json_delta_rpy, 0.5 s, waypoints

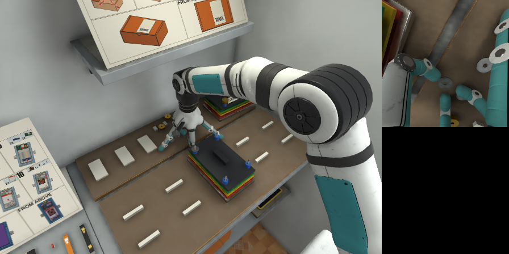R 654 -28 18, 0 -1 -100, 92 -40 0, 35, tips 0 -25 133, 109 -35 133, 15 21 133, -15 21 132, -113 -36 129. Base. Camera 186 309 648, 57 -42 -70, -60 -80 -1

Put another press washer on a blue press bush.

{"arm": {"position": {"x": -1.3, "y": -0.2, "z": -4.4}, "rotation": {"roll": 0.0, "pitch": -0.1, "yaw": 0.0}, "grip": 0.12, "thumb": {"thumb_x": 0.0, "thumb_y": 8.2, "thumb_z": -0.1}, "index": {"index_x": 3.6, "index_y": -1.1, "index_z": -3.7}, "middle": {"middle_x": -5.1, "middle_y": -6.7, "middle_z": -0.1}, "ring": {"ring_x": 5.2, "ring_y": -6.9, "ring_z": 0.1}, "little": {"little_x": 0.0, "little_y": 0.0, "little_z": 0.1}}, "base": {"forward": -0.1, "left": -0.1, "turn_left": 0.0}}
